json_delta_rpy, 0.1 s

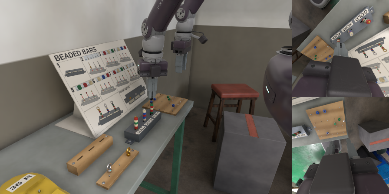R 453 -276 160, 0 0 -100, -1 -100 0, 40. L 486 -52 115, 1 1 -100, 76 65 1, 3. Base. Camera 206 539 389, 42 -82 -40, -89 -46 1

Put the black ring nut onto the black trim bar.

{"left": {"position": {"x": 0.3, "y": -2.3, "z": -1.8}, "rotation": {"roll": -0.1, "pitch": 0.0, "yaw": 1.2}, "grip": 0.00}}
